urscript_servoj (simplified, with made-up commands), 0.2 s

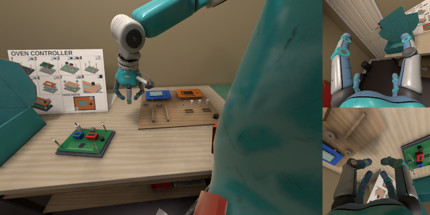R joints 68 68 -87 116 62 -63 25, 438 -299 126, 25 -3 -97, 67 72 16, 32, tips 0 -22 123, 22 0 123, 0 23 123, -22 0 123. L joints -61 72 37 143 -62 -10 -123, 344 406 368, 95 -31 -7, -29 -94 17, 126, tips 0 73 123, 73 0 123, 0 -73 123, -73 0 123. Torso joints 484. Base. Head -55 36. Camera 126 -72 343, 46 -66 -59, -82 -57 0
right: servoj([1.1801, 1.1950, -1.5184, 2.0331, 1.0815, -1.1034, 0.4310])
right: rq_move(191)
right: set_thumb([0.000, -0.022, 0.123])
right: set_index([0.022, 0.000, 0.123])
right: set_middle([0.000, 0.023, 0.123])
right: set_ring([-0.022, 0.000, 0.123])
left: servoj([-1.0623, 1.2653, 0.6527, 2.4925, -1.0895, -0.1734, -2.1515])
left: rq_move(0)
left: set_thumb([0.000, 0.073, 0.123])
left: set_index([0.073, 0.000, 0.123])
left: set_middle([0.000, -0.073, 0.123])
left: set_ring([-0.073, 0.000, 0.123])
set_torso([0.484])
set_base([0.000, 0.000, 0.0000])
set_head([-0.9588, 0.6307])

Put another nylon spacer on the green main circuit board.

right: servoj([1.1221, 1.3136, -1.5120, 2.1247, 1.0233, -1.1202, 0.5737])
right: set_index([0.023, 0.000, 0.123])
left: servoj([-1.0656, 1.2658, 0.6576, 2.4934, -1.0870, -0.1732, -2.1510])
set_base([0.000, 0.000, 0.0001])
